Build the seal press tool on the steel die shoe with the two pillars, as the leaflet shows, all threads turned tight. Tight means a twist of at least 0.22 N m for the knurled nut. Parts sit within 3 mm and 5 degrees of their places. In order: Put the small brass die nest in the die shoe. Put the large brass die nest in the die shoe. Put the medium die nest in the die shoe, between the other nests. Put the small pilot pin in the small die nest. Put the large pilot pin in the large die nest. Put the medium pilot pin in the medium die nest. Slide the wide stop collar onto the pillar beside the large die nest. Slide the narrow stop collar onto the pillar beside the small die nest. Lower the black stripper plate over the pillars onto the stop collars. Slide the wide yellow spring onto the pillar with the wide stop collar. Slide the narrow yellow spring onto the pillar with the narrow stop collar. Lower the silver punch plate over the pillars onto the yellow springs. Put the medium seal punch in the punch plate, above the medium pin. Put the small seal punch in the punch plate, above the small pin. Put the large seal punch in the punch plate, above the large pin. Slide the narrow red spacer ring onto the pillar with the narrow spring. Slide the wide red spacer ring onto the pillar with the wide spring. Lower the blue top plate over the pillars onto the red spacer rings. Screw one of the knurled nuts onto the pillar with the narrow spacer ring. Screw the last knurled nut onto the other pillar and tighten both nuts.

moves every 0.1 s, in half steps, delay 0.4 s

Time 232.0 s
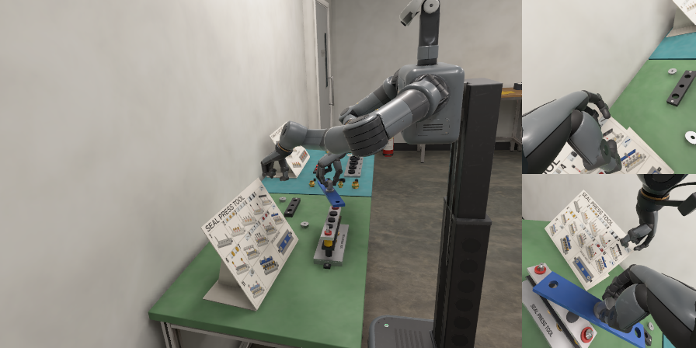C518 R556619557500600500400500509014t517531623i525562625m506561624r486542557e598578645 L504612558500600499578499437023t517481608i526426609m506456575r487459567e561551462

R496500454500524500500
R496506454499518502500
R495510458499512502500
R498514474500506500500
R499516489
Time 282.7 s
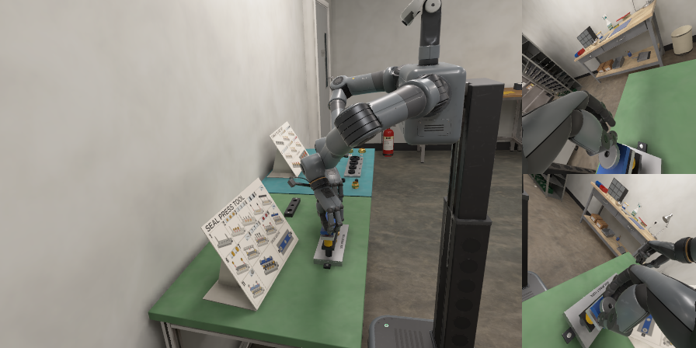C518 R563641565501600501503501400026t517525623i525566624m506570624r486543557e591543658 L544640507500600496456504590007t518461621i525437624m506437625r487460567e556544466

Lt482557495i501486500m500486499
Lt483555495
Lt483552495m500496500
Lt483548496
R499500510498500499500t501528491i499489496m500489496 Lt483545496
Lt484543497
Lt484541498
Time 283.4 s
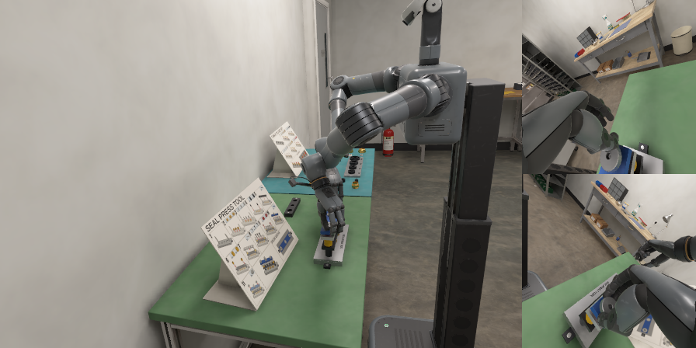C518 R563641565501600502503502400026t517525623i525566624m506569624r486543557e591543658 L544640507500600496456504590026t519466622i526423624m506423624r487460567e557544465

Lt484540499
Lt485540500
Lt485539500
Lt485538501
R498500508 Lt485537501
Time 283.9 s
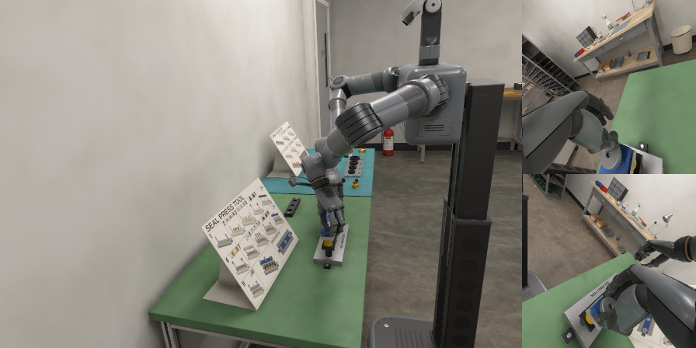C518 R563641566501600502502502400026t517526623i525566624m506570624r486543557e591543658 L544640508500600496456504590024t520463620i526422624m506422625r487460567e556544466

Lt485536502
Lt485535502
Lt485535502
Lt486534503
hold
Lt486533503
hold
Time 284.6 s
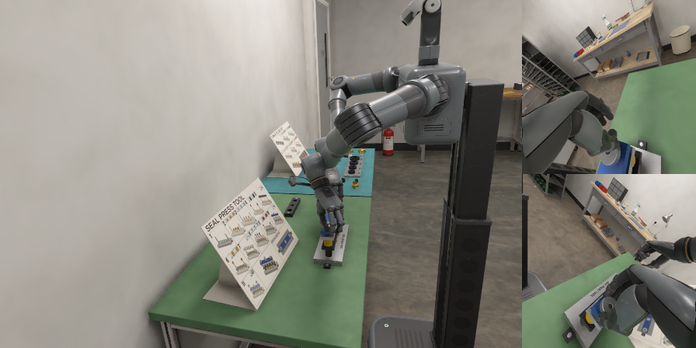C518 R563641566501600501502501400026t517526623i525567624m506570624r486543557e591543658 L544640508501600496457504590022t521461616i526422624m506422625r487460567e556544466

hold
L507502530502464501500
L507502530502426501500
L505502529501410503500e504502495
L501502528501408503500e508498488
R498502508 L496502526501406503500t486531504e512496483
L492502525501408503500
L491504522501408504500
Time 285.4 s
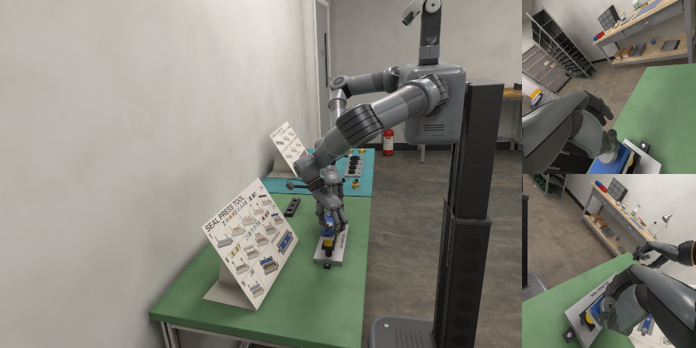C518 R563641566501600501502501400026t517526623i525567624m506571624r486543557e591543658 L545640509501600496423503563024t521463615i526422624m506422625r487460567e557545465

Rt503525491i499486496m500486495 L498506508499406502500t497509501
L501500498499404502500t507495503
R499500504t502522492i499483495m500483494 L504500493499404502500t508492503e545472454
R497502503 L503500497501404503500t506494502e545466458
R497502503 L502500501501412503500
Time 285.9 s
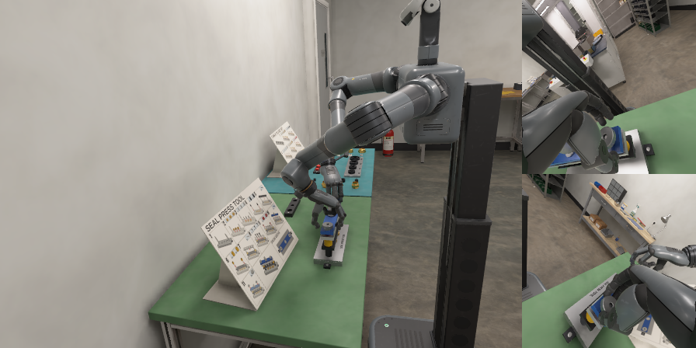C518 R563641566501600500502500400026t517529623i526569624m506573624r486543557e592543658 L544641513501600497402500482054t508492620i526422624m506422625r487460567e563542457

Rt502524492i499486496m500485495 L499500502499444502500
L497500501500478500500
L496500501
R498500506 L496500501m500503499
hold
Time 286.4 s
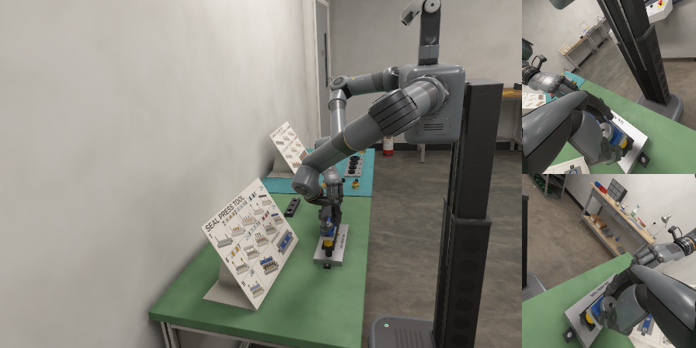C518 R563641566501600501502501400026t517527623i525568624m506572624r486543557e591543657 L546640512501600497441498420047t516485623i526422624m506420625r487460567e574536447

L497500501m500504499
L497500503t500498500i500502500m500502499
L494500513503498503500t500492500i499508500m500501499
L493500523505496504500t500489500i499511500m500501500
L496500520t500490500i499511500m500500501
Lt500497500i500499500
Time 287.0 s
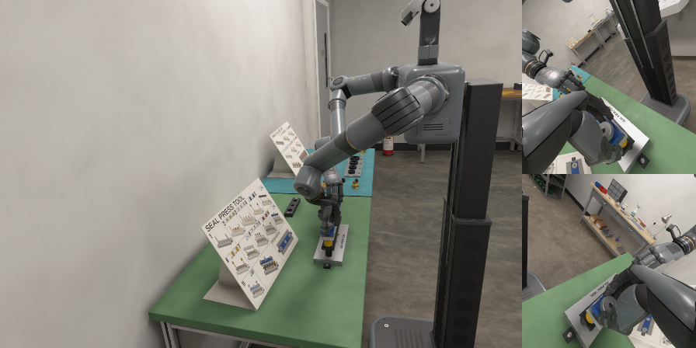C518 R563641566501600501502501400026t517528623i525568624m506572624r486543557e591543658 L545640512501600497442499418047t517484623i526422624m506420625r487460567e574536447

Lt501496499i500502499m500504499r500500499
Lt502485496i499507498m500510498r500500497
Lt502479494i499512497m500512497
Lt501483495i499510497m500506498r500500497
Lt501481494i499512497m500504499r500500497
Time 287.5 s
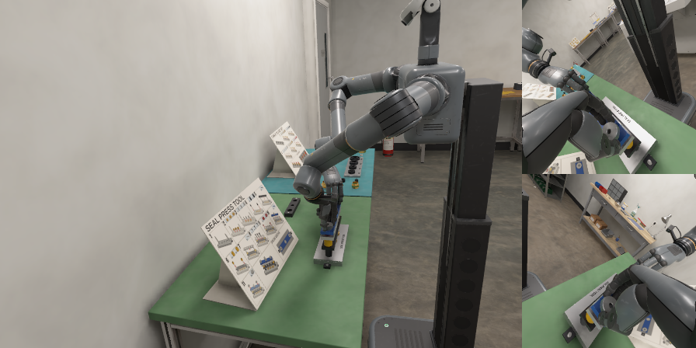C518 R563641566501600501502501400026t517528623i525568624m506572624r486543557e591543658 L544640515500600499444499417035t517476624i526429625m506420625r487460567e573536447

Lt502479493i499513496m500505498r500500497
L501500504500504500500t502478492i499514496m500506498r500500497
L499500504500528500500t503474491i499518495m500510497r500500497
L498498506500556500500
L499498504500570500500r500499498
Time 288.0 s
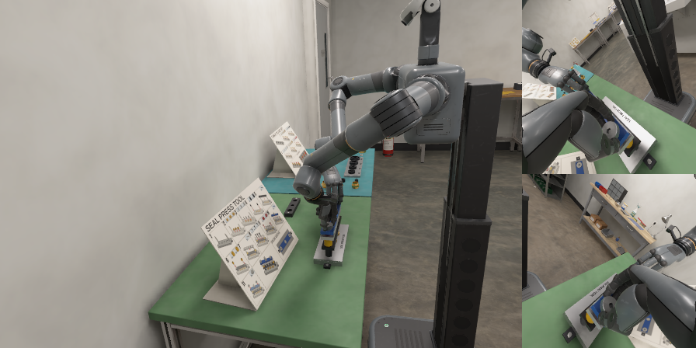C518 R563641566501600501502501400026t517528623i525568624m506572624r486543557e591543658 L544641515500600499444499417027t517473623i526430624m506428623r487460562e573536447

L501500503500568500500e464514533
L500500500497552501500t497474491m500508498r500499498
L499498504497534501500
L498500506500526500500t495475491i499515496r500499499
R499500502 L499500502500498500500
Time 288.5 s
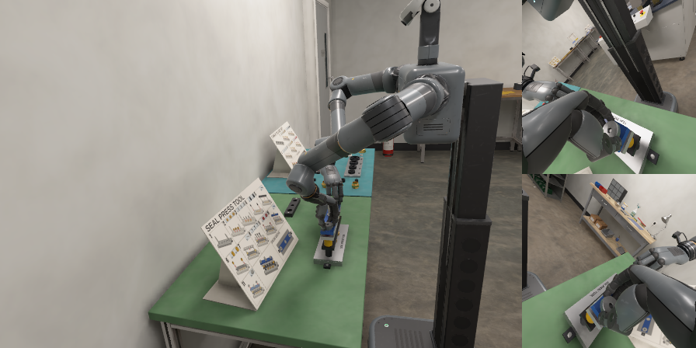C518 R563641566501600500502500400026t517528623i525568624m506572624r486543557e591543658 L544641515500600500416500446026t522473623i526430624m506430623r487459558e567540453

hold
Lt495476491m500511496
hold
hold
L498500508500512500500
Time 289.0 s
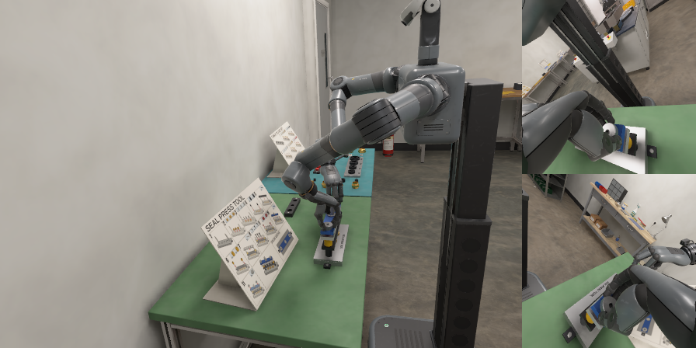C518 R563641566501600501502501400026t517527623i525567624m506571624r486543557e591543658 L544641514499600499408499461024t520471623i525433624m506428624r486458556e566541454

L497500510500522500500t496476491i499513496
L497498510500526500500
L496498511500526500500
Lt495477491i500509497m500512496
L498498512501506503500
L498498512
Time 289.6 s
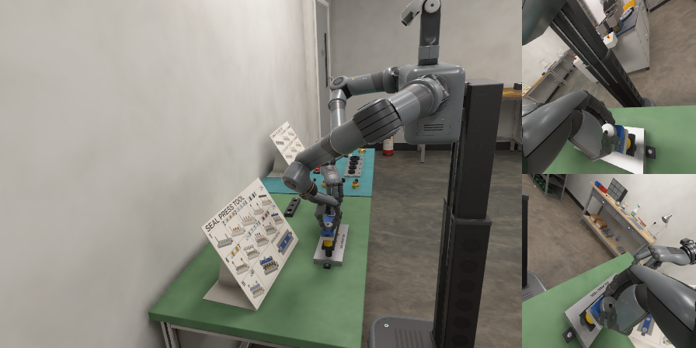C518 R563641566501600501502501400026t517527623i525567624m506571624r486543557e591543658 L544641513500600499405499470022t519471622i525436624m506428623r486458557e564542456

hold
L498498514500504500500t493478492
L498498514500512500500
L498498514502522501500
L498498514502528501500
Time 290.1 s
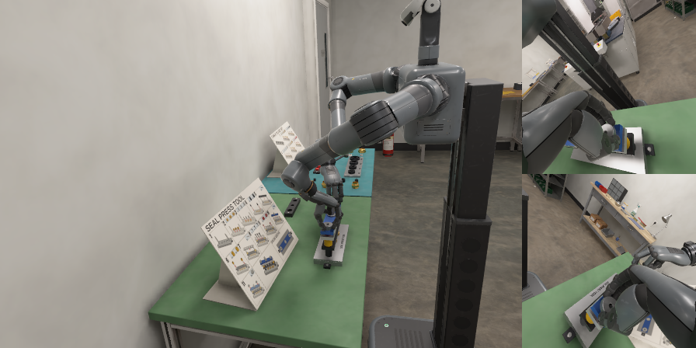C518 R563641566501600501502501400026t517527623i525567624m506571624r486543557e591543658 L544641513499600499402499479021t520470622i525437623m506428623r486458557e564542456

L499498515502526501500
L501498517502516501500t500478492i499509498m500511497
Rt503526491
hold
hold
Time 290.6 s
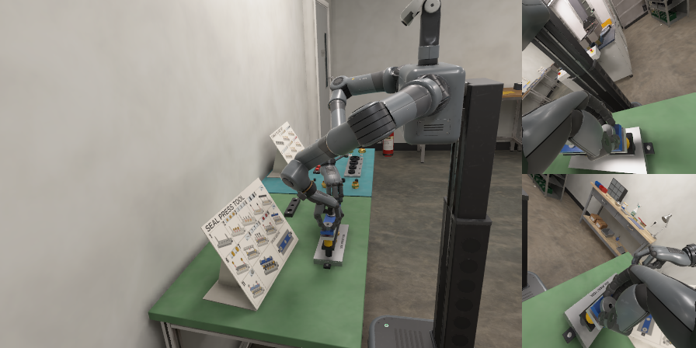C518 R563641566501600501502501400026t517527623i525567624m506571624r486543557e591543658 L544641512499600499400499493018t519468622i525439623m506428623r486458557e562543458

L501498504500500500500
hold
Lt497479492i499510497m500516496
Lm500517495
L501500503500500500500
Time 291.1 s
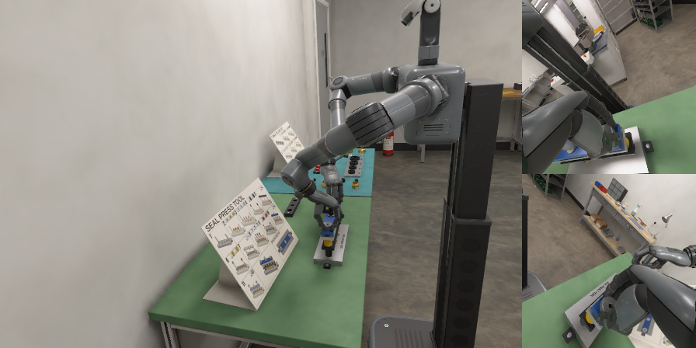C518 R563641566501600501502501400026t517527623i525567624m506571624r486543557e591543658 L544641512499600499400499498016t522466622i525440623m506428624r486458557e562543458

L499500504
Lt497481492m500518494
Li500505498
hold
L500498513t498491496i500502499m500510497
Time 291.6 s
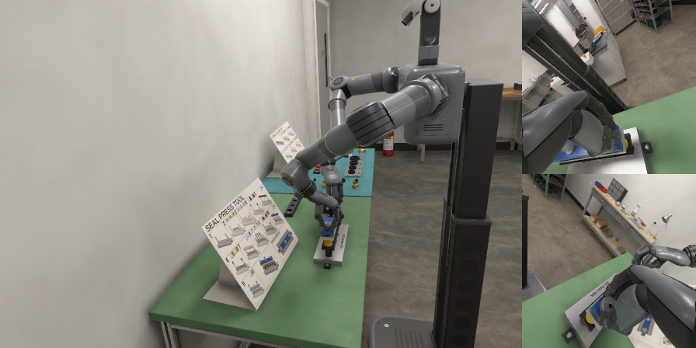C518 R563641566501600501502501400026t517527623i525567624m506571624r486543557e591543658 L544641511500600498400500498007t521461621i524447621m506429624r486458557e562543458

L501498521502500501500t501500500i500499500m500501500
Rt502522493i499488497m500488496 L502498526t500501500i500498500m500499500
Rt501517495i500491498m500491497r500500499 Lt499501500i500498501m500499500
Rt501520494i499490497m500489496 Lt498501500i500497501m500498500
R500500506t502524493i499488497m500488496 L501498523502500501500t498502500i500497500m500498500
Rt502522493i499489497m500489496 Lt496514501i501487501m500492500r500501504
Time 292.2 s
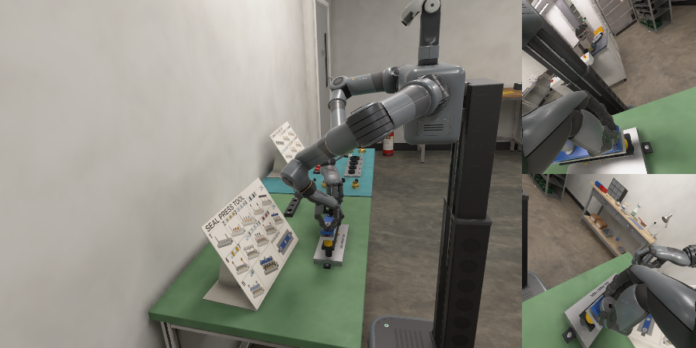C518 R563641566501600501502501400026t517526623i525567624m506571624r486543557e591543658 L544641512500600498400500498010t523463622i524447621m506427625r486458557e562544458

Rt501518495i500491497m500491497 Lt493522501i502477502m500490500r500502506
Lt492523501i502477502m500493500r500502507
Rt501519495m500490497 Lt496512500i502484500m500499499r500501505
R499500504t502520494i499487497m500487496 L503500499t500501500i500498500m500502500r500500504
Rt502522493i499485496m500485495 Li500504500m500504500
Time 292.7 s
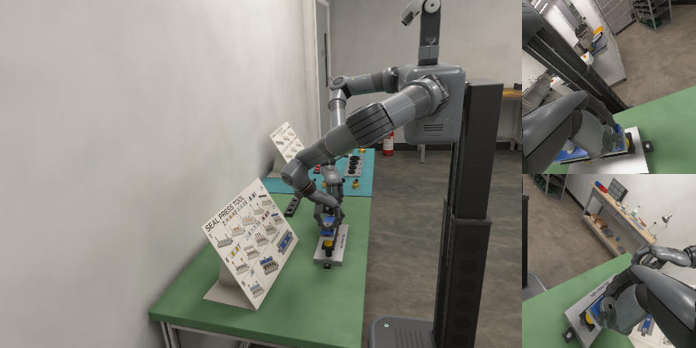C518 R563641566501600501502501400026t517526623i525567624m506571624r486543556e591543658 L544641514499600500400499499034t520476623i526431624m506419625r487459560e561544459

Rt502524492i499484496m500484495
Lm500503500
hold
L499500502
hold
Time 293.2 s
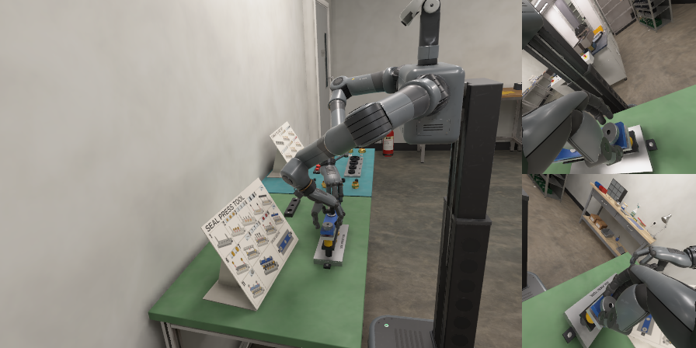C518 R563641566501600501502501400026t517528623i525568624m506572624r486543556e591543658 L544640514499600499400499499048t517485623i526421624m506421625r487460566e561544459

hold
L499500502500464500500
L499500502500430500500
L501500498500416500500
L503500499502416501500e538474462
L502500501502416501500
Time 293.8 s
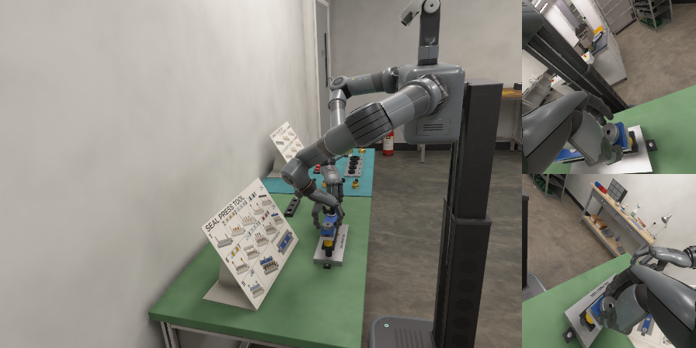C518 R563641566501600500502500400026t517528623i525568625m506572624r486543556e591543658 L544641515499600499401499489047t517485623i526422624m506422625r487460566e562544458

L499498502502420501500
L500498500502450501500
L500498500500482500500
L499500502500496500500
hold
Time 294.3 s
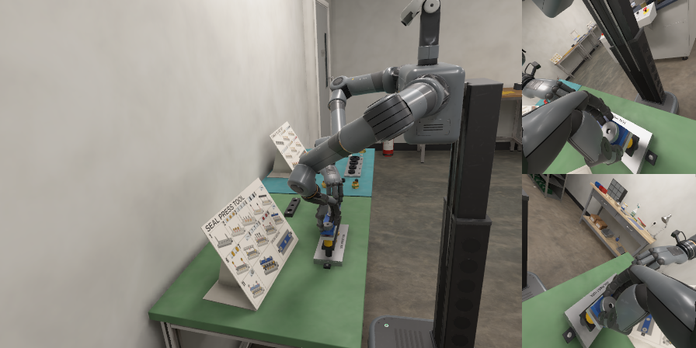C518 R563641566501600501502501400026t517527623i525567625m506571624r486543556e591543658 L544641515499600499437499423047t517485623i526422624m506422625r487460566e572538448

Lt500498500i500502500m500503500
L501500503t500492500i499508500m500508500
L503500505501498498500t500489500i499511500m500512500
Lt500489500i499511500m500511500
Lt500491500i500504500m500499499
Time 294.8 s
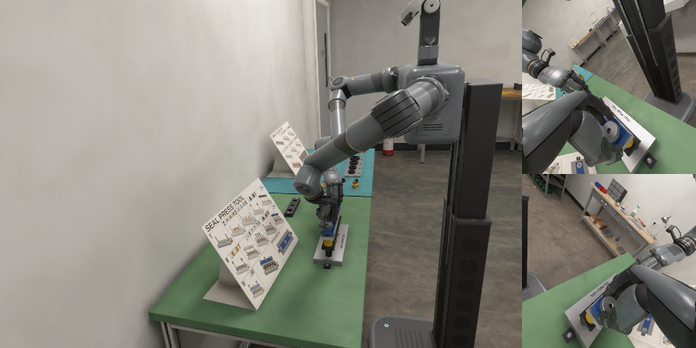C518 R563641566501600501502501400026t517527623i525567625m506571624r486543556e591543658 L544640515499600499443499418046t517485623i526422624m506423625r487460566e574537447

Lt500497499i500501499m500503498
Lt501486496i500506498m500509496r500500498
Lt502481494i499510497m500513496r500500497
Lt502482495m500511497
Lt502481495i499510498m500512497r500500497
Lr500500497
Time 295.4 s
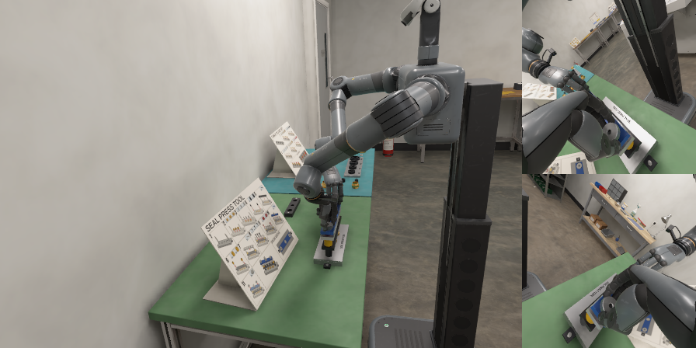C518 R563641566501600501502501400026t517527623i525567625m506571624r486543556e591543658 L545641515500600500444500417029t517476623i526431624m506431624r487460566e574537447

hold
Lr500500497
hold
L497502501
Lr500499498
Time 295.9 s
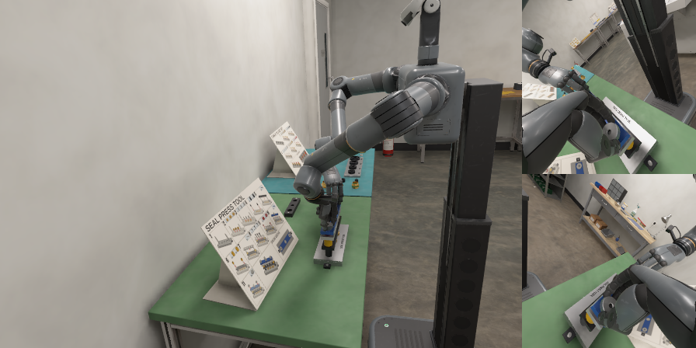C518 R563641566501600501502501400026t517527623i525567625m506571624r486543556e591543658 L545640515500600500444500417027t517476623i525432624m506432625r487460561e574537447

Lt502479494i499510497
Lt502476493i499511497m500513495
Lt503474491i499513496m500514494r500499499
L497500501499516502500t503472491m500515494
L497500501499544502500r500499499
L497502501500562500500i499514496
L499502502500570500500e462518534
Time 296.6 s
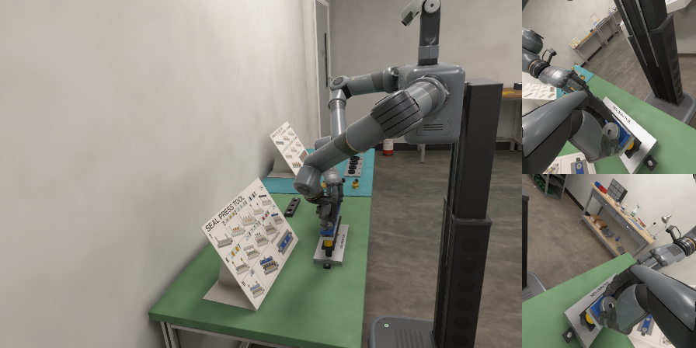C518 R563641566501600501502501400026t517527623i525567625m506571624r486543556e591543658 L545641515500600500444500417027t517476623i525433624m506432625r487458557e574537447

R500500500 L500500500500500500500t497473491m500513495
hold
hold
hold
R499500502
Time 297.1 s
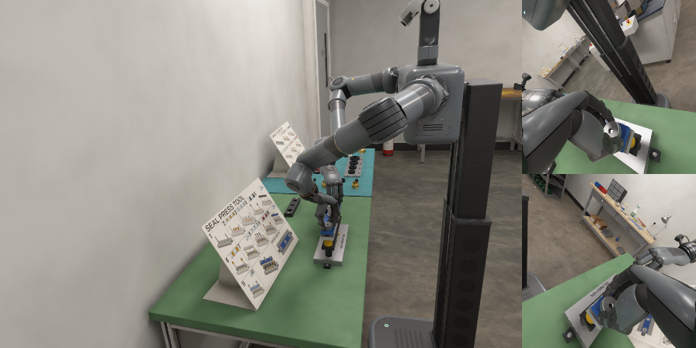C518 R563641566501600500502500400026t517527623i525568625m506571624r486543556e591543658 L544641516499600500420500440026t523475623i525431625m506434624r486457556e569540451

Lt496473491
L499500502500508500500
L499500502500518500500
L499500502500526500500
L499500502500528500500
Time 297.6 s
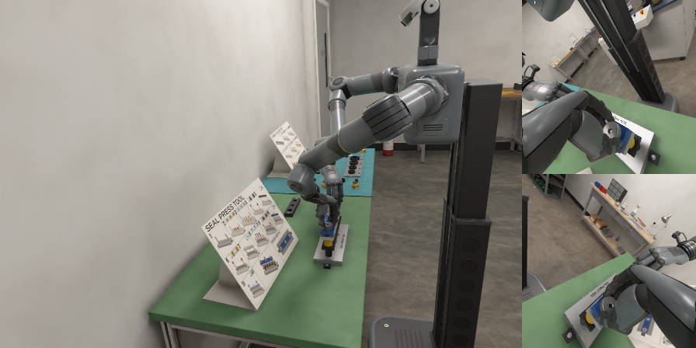C518 R563641566501600501502501400026t517527623i525567625m506571624r486543556e591543658 L544641515499600500424500435026t520475623i525431625m506433624r486457556e570539450

L500500500500520500500
L497500501499510502500t494473491
hold
hold
R499502502500524500500e518518516
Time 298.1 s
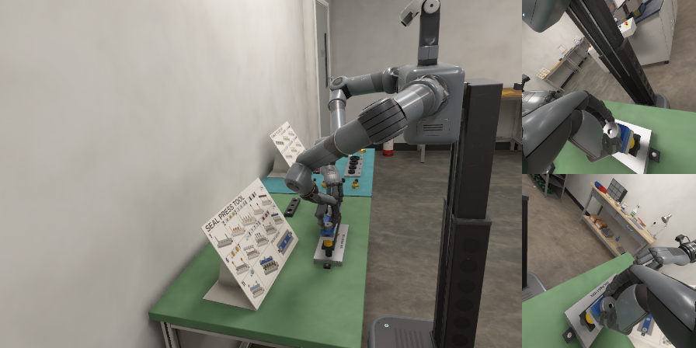C518 R563641566501600501502501400026t517527623i525567625m506571624r486543556e591543658 L544641515500600501414500449026t520475623i525432624m506433625r486457556e568541452

R502502501500548500500e552564540 L496500505500502500500
R501500503500560500500e576600544 Lt494473491i499514496
R497502503500566500500
R494502504501570503500t506525492i500490496m500484494 L496500505
R496502507501572503500
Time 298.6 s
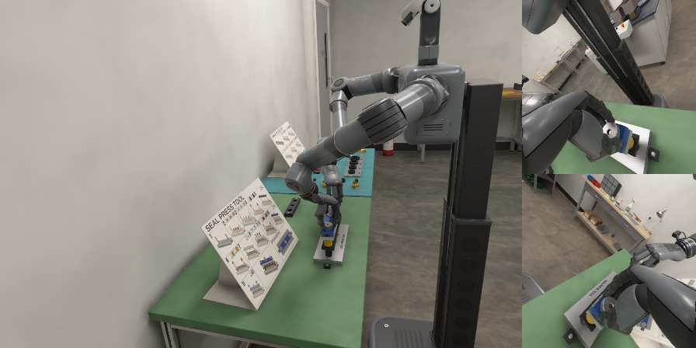C518 R564641565501600501485501401025t516527623i525565624m506571624r486543556e596549661 L544641515499600500413500450026t520475623i525432624m506432625r486457556e567541452

R494502511501562503500 Lt493473490
R494502511502544501500 L496500507
R499502504500488500500t507523492i499488496m500482493 L499500504500500500500
L498500506
Rt501519493m500482493 Lt496474491i500512497m500517494
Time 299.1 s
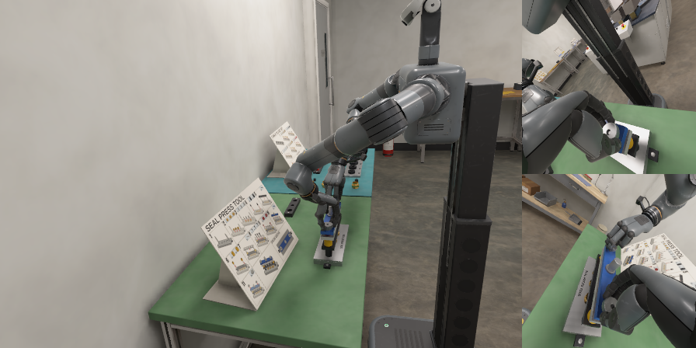C518 R564640564501600500433501426025t514529623i525566624m506574625r486543556e615574664 L545641515500600500413500450026t518475623i525433624m506432625r486457556e567541452

R498500508
hold
R498500508500504500500t498518493
R498500508500512500500
R498500508500522500500
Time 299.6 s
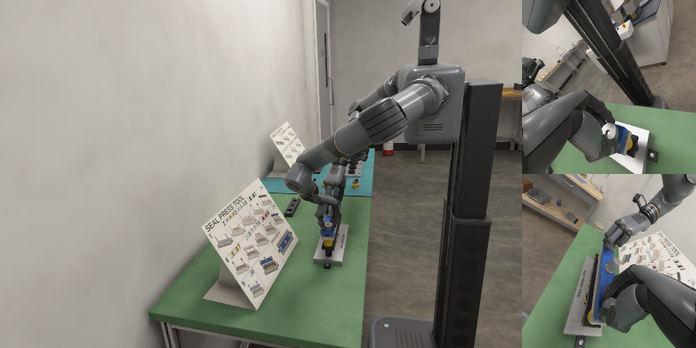C518 R564641564501600500437501423020t521532623i525563623m506572624r486543556e614573665 L545641514500600500414500450026t517475623i525434624m506431625r486457556e568541452

R498500508500526500500
R497500510500522500500t499519493i500492498
R496500511502514501500t500521492i500491497m500480493
hold
hold
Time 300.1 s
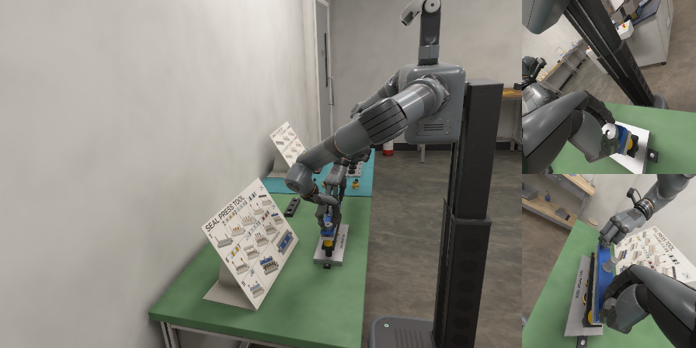C518 R564640563501600499427501432020t518531622i525562623m506573624r486543556e617578663 L545641514500600501414500450026t517475623i525434624m506431625r486457556e568541452

R498500506500500500500 L498500506500500500500
hold
Rt502522493i500492498m500478493
hold
hold
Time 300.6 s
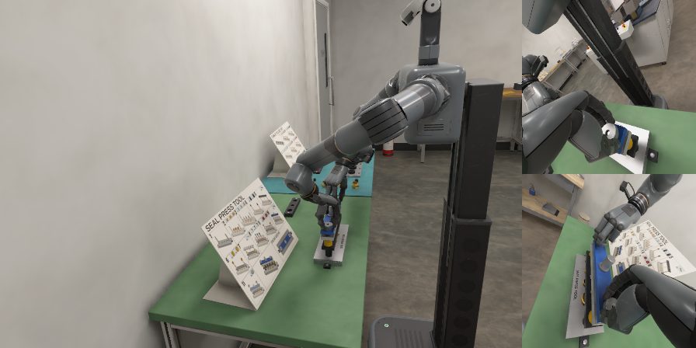C518 R565640563501600499423500436019t517531622i525561623m506573624r486543556e618580662 L545641514500600501414500449026t517475623i525434624m506431625r486457556e568541452

R499500504500500500500t502524491i500491497m500477491 L499500504500500500500
hold
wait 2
R500502506t501515496i500495499m500486496 Lt497484495i500507498m500511496
R496502511t500503500i500499500m500497500 L499500504t500497500i500501500m500502500
R496502513503502499500t500499500i500501500m500501500 Lt500501500i500499500m500499500
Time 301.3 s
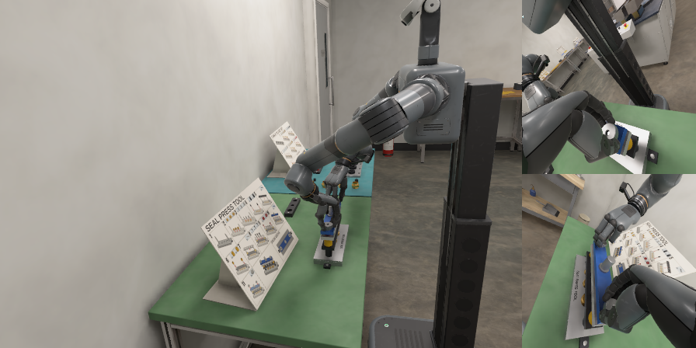C518 R565640563501600499424500435019t517531623i525559623m506572625r486543556e618580662 L545641514500600501414501448026t516475623i525434624m506431625r486457556e568541452

Rt500499500i500501500 Lt500501500i500499500m500499500
Rt500498499i500501499m500501499 Lt499501500i500498500m500498500
Rt500497500i500501500 Lt499502500i500498500m500498500
Rt500490500i501509500m500506499r500499503 Lt499507500i501492500m500493499r500501503
Rt500488501i501515501m500509500r500498506 Lt500508500i501491500r500501505
Ri501516500r500498508 Lt500505500m500496499r500500506
